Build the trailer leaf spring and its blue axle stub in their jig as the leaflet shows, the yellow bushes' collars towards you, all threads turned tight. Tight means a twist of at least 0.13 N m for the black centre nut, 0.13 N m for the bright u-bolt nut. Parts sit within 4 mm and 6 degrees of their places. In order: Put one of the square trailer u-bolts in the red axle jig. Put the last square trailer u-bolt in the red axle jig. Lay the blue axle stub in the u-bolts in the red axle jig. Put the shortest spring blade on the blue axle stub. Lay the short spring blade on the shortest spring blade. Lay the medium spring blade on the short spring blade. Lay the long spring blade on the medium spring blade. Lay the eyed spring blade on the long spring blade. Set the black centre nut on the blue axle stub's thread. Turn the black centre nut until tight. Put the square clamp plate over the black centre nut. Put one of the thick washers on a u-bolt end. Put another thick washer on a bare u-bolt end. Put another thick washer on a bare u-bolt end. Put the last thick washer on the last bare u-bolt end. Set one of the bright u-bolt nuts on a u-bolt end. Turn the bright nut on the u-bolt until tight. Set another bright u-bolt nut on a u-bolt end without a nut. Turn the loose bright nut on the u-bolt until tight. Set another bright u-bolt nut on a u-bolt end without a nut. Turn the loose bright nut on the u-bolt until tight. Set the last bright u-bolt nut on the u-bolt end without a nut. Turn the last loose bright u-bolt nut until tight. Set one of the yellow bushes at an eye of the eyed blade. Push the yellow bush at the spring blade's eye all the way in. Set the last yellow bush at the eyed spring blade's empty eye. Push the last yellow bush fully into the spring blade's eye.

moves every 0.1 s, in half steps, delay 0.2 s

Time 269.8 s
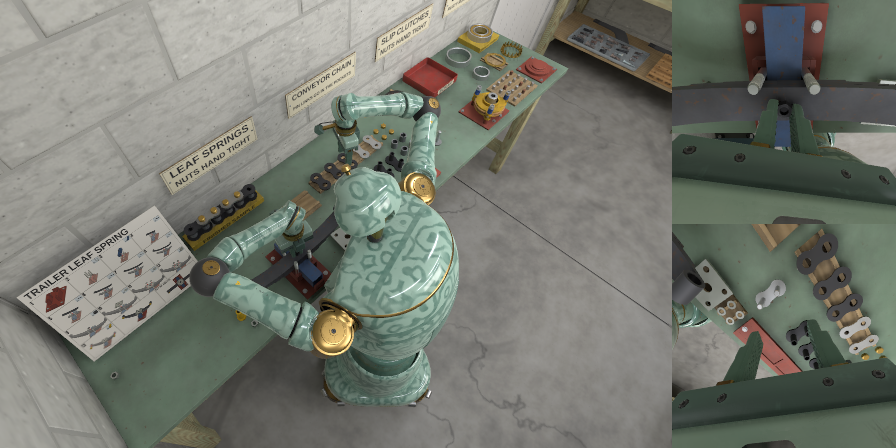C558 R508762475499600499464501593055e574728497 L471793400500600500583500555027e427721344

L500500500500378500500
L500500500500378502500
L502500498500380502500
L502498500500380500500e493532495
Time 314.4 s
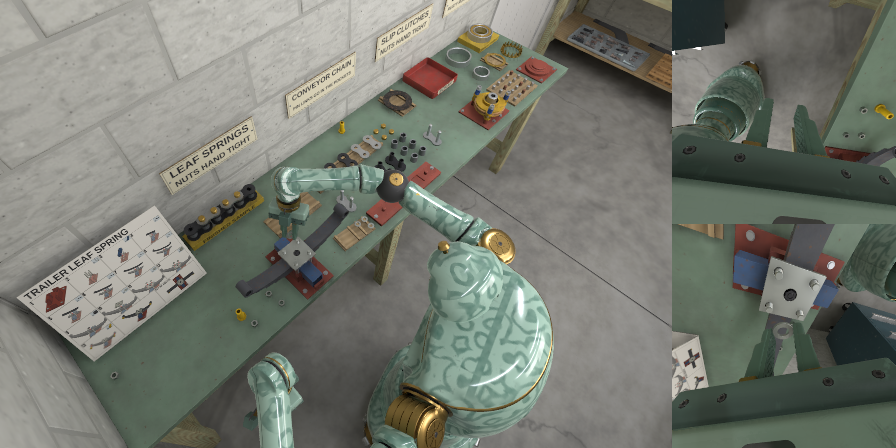C558 R461771399493597475596500472023e536727410 L471760286499600500431500572027e489718216

R496542501
R500520500
hold
hold
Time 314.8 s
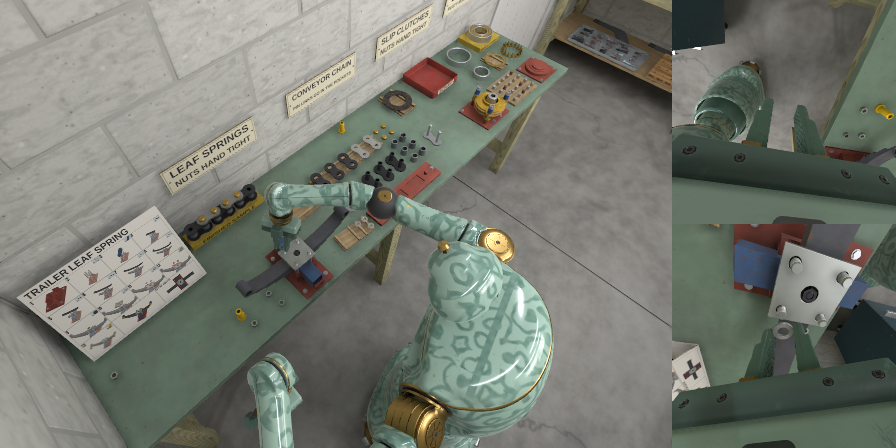C558 R457783398491597476595501469023e534732408 L471760286499600500431500572027e489718216

hold
R502502500
R502504500
R502506502
R500508502
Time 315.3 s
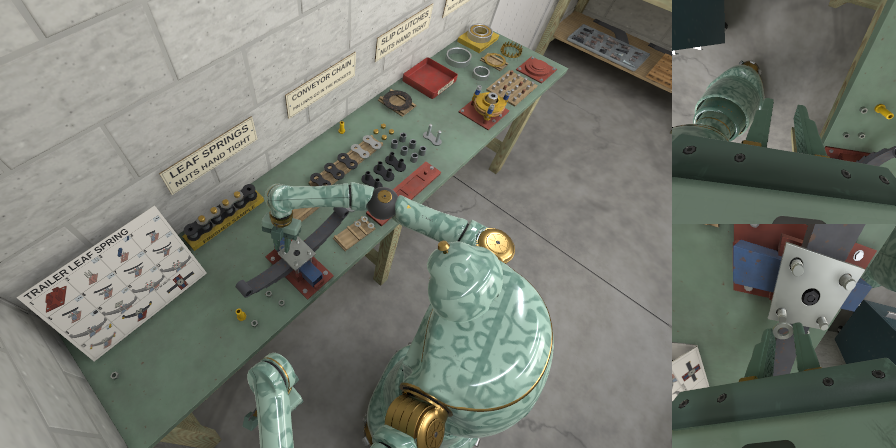C558 R457784398491597476595501469023e534733408 L471760286499600500431500572027e489718216

R500510500
R502510500
R502510500
R502510502
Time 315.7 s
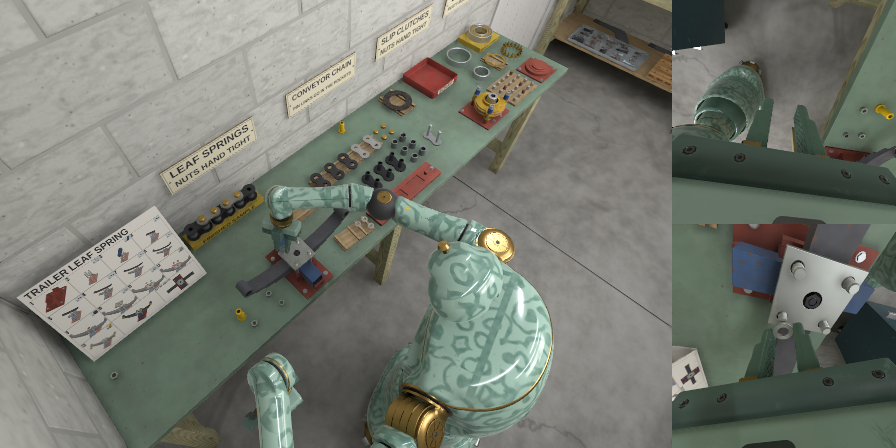C558 R457786398491597476595501469023e534734408 L471760286499600500431500572027e489718216

R500510500
R500508500
R502508500
R502510500500502500500
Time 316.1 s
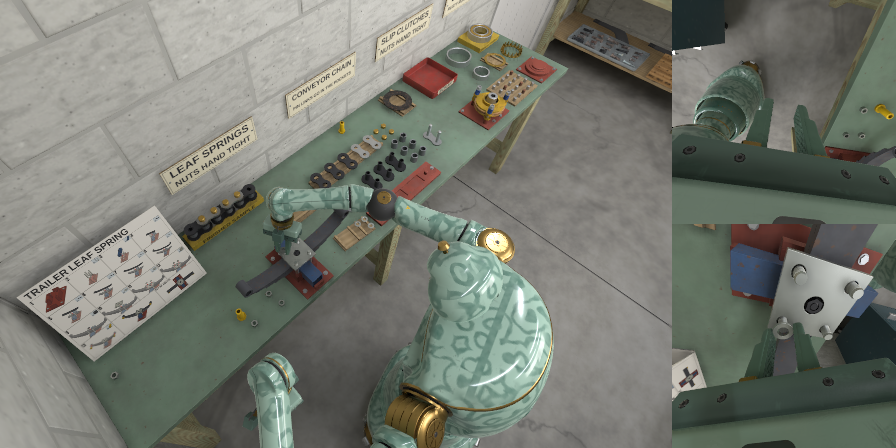C558 R457788399491597476595501469023e534735408 L471760286499600500431500572027e489718216

R502510500
R500510500
R500510500
R502510500
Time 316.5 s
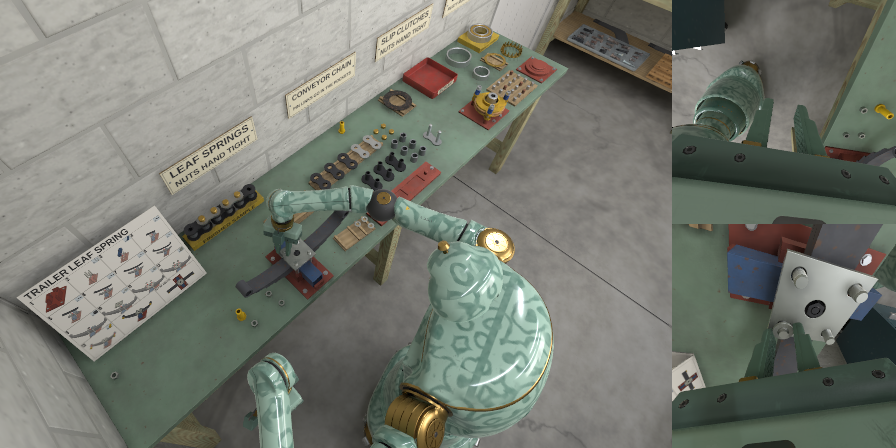C558 R457791399491597476595501469023e535736408 L471760286499600500431500572027e489718216

R502508500
R502510500
R500500500
hold
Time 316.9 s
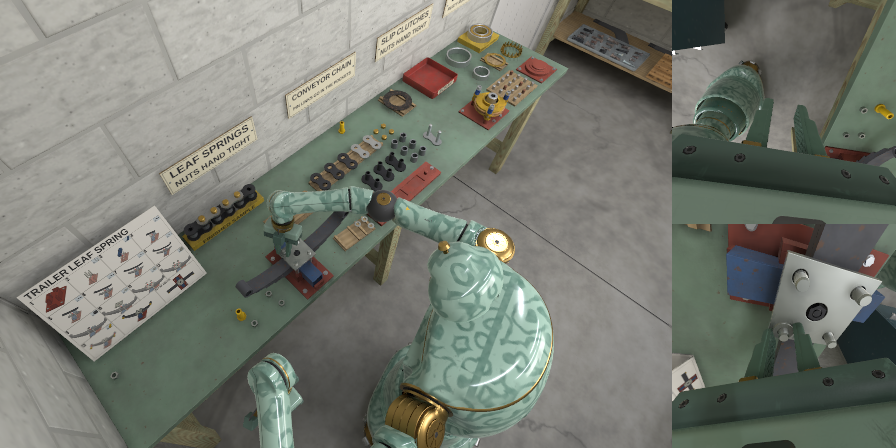C558 R457791399491597476595501468023e534737408 L471760286499600500431499572027e490718216

hold
hold
hold
hold
R502498500500500500510
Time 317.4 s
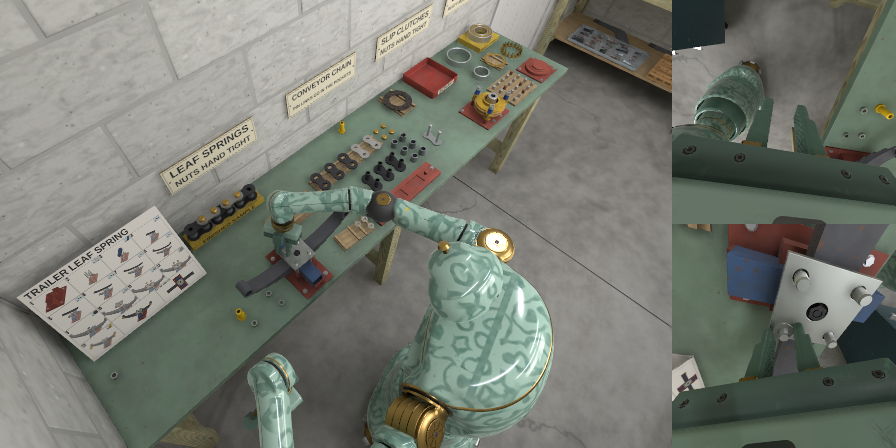C558 R457791399491597476595501469023e534737408 L471760286499600500431500572027e489718216

R502494500500500500508
R502478500
R502456500500496500500
R502424500502474502500
R507404503504450501500
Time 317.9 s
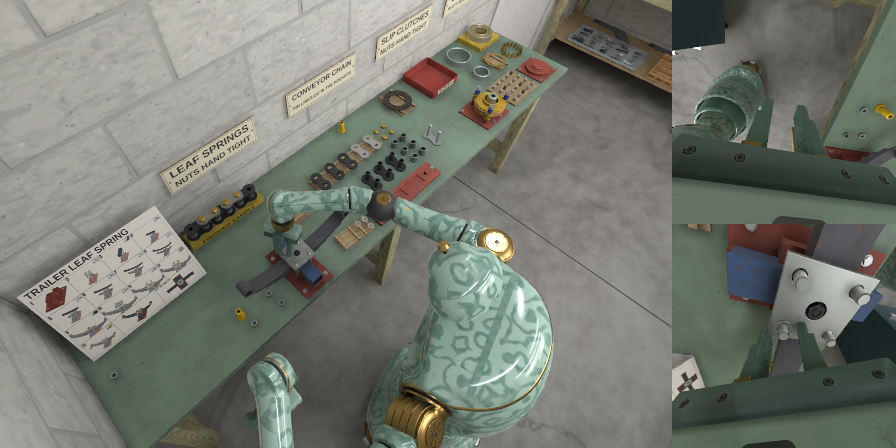C558 R457789399491597476595501469031e534735408 L471760286499600500431500572027e489718216

R528412515506438499500e487470468
R549436528506434499500
R572466552506434501500
R591486563506434501500
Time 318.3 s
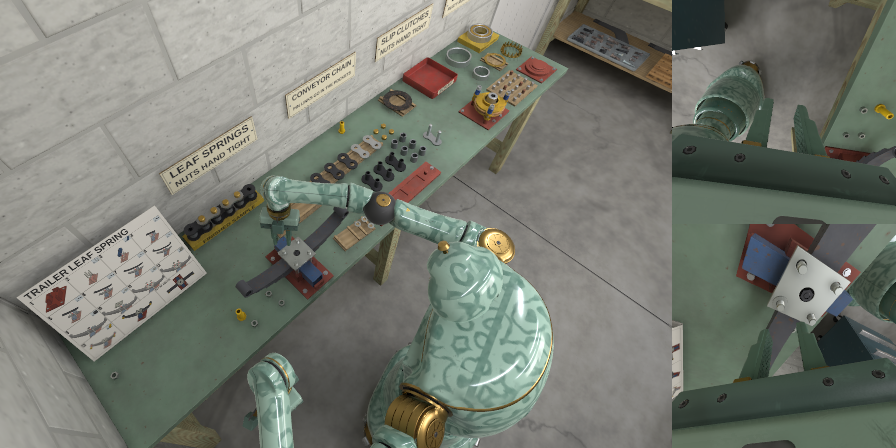C558 R461772400499597478600502503031e533729405 L471760286499600500431499572027e489718216

R600498567506436501500
R600502565506436501500
R600502565504436501500
R600500567504436501500
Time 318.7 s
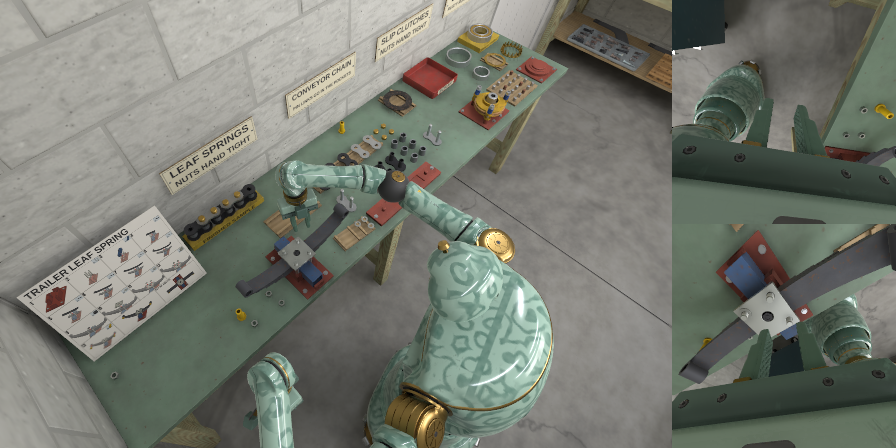C558 R479769413505599484588503548031e548730427 L471760286499600500431500572027e489718216

R598502567503436504500
R598502565503434504500
R596506566503434504500
R593510562503434504500e591512542
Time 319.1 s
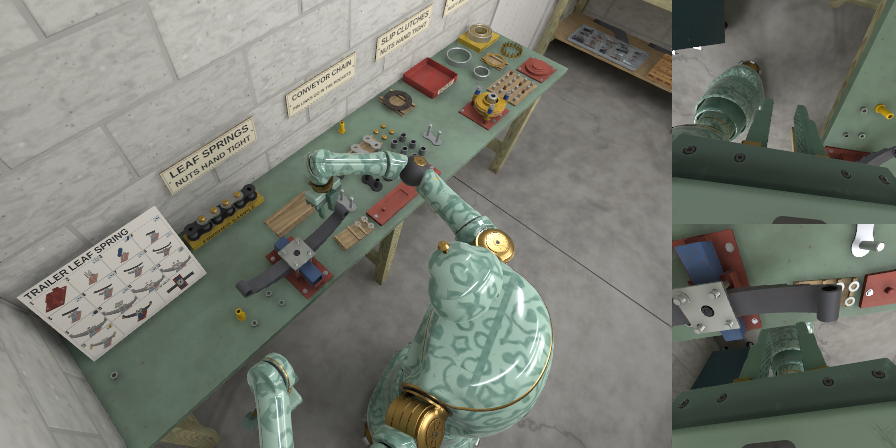C558 R498769427507599491557503582031e566733441 L471760286499600500431500572027e490718216

R583522556503434504500e585516533
R572536548501432504500
R557556537501432504500
R543570530501432504500
